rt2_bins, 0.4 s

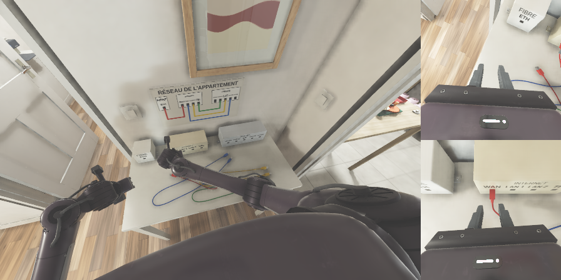R 575 41 82, 55 -3 -83, -1 -100 3, 32. L 447 260 146, 48 12 -87, 24 -97 0, 30. Base. Head -18 51. Camera 127 -22 740, 60 -20 -78, -31 -95 0

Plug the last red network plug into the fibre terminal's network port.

0 115 139 129 113 160 181 192 128 128 128 128 128 128 185 128 128 128 128 128
